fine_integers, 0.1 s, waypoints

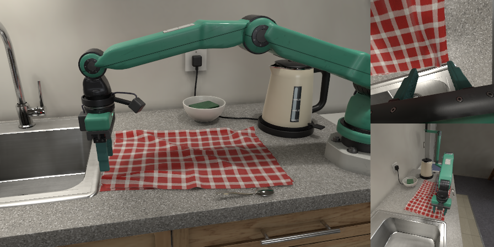R 485 446 63, 0 0 -100, -66 75 0, 59. Camera -6 842 400, 52 -76 -38, -83 -56 -1
48456,44620,6274,11020,-29376,26,5935

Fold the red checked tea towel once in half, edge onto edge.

47791,44891,7074,11225,-29313,19,5936
